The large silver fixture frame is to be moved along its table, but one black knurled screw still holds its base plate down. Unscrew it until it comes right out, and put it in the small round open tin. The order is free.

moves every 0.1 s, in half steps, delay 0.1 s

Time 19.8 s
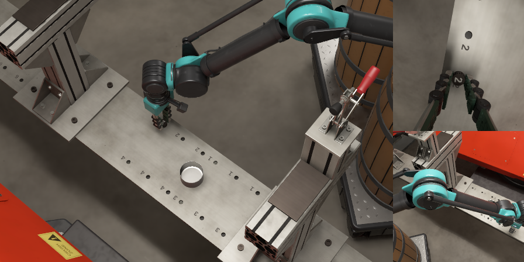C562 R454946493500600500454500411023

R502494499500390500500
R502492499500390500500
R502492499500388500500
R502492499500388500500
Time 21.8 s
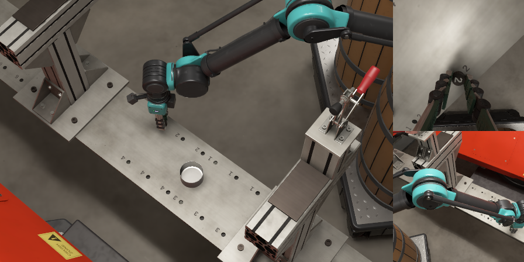C562 R454946493499600500518500598023

R502492499500508500512
R502494499500514500500
R502494499500514500500
R502496499499522498500
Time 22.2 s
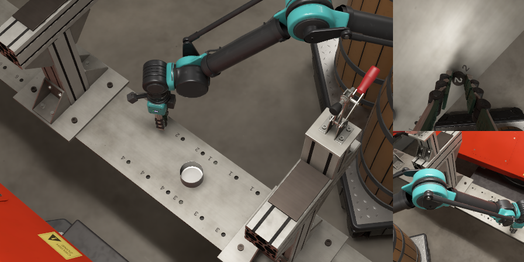C562 R454946493499600500524500597024

R503496500499556498500
R501498502500592500500
R501498502500608500500
R500498500500610500500
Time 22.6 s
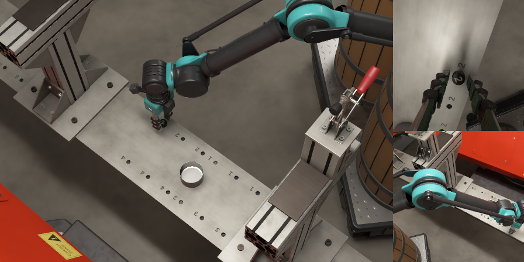C562 R454946492500600500575500566035

R500496500500610500500
R502496499500610500500
R501496502500610500500
R501498502500610500500
